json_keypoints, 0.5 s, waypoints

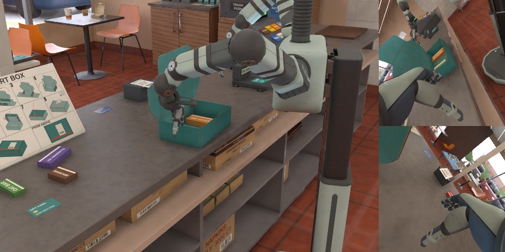R 437 -369 1077, -1 1 -100, 99 -16 -1, 81, tips 13 -8 104, 18 87 105, 4 88 106, -11 87 102. L 420 273 1084, 1 0 -100, -5 100 0, 81, tips 13 9 103, 18 -85 105, 3 -87 106, -10 -88 102. Base. Camera 48 1548 1654, 23 -89 -39, -97 -25 -2
{"right": {"points": [438.3, -370.2, 1196.5, 387.6, -360.8, 1077.1, 486.8, -377.3, 1076.0], "thumb": [12.6, -8.4, 103.8], "index": [17.8, 87.1, 104.8], "middle": [3.6, 87.6, 105.6], "ring": [-10.9, 87.3, 102.2]}, "left": {"points": [419.1, 272.9, 1203.6, 417.2, 323.2, 1083.7, 422.7, 222.7, 1083.6], "thumb": [12.9, 8.8, 103.5], "index": [17.6, -85.3, 105.5], "middle": [3.3, -87.0, 105.6], "ring": [-10.4, -87.6, 102.0]}, "base": [0.0, 0.0, 0.000]}

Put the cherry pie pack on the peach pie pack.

{"right": {"points": [434.0, -368.4, 1198.9, 383.9, -359.2, 1079.2, 482.8, -375.7, 1078.5], "thumb": [12.6, -8.6, 104.4], "index": [17.7, 87.4, 105.5], "middle": [3.7, 87.8, 105.5], "ring": [-10.8, 86.9, 102.1]}, "left": {"points": [415.4, 274.6, 1205.4, 413.8, 324.7, 1085.3, 419.3, 224.2, 1085.5], "thumb": [12.9, 9.1, 104.4], "index": [17.6, -87.5, 105.4], "middle": [3.4, -87.2, 105.6], "ring": [-10.3, -87.8, 101.9]}, "base": [32.0, -21.6, 0.064]}
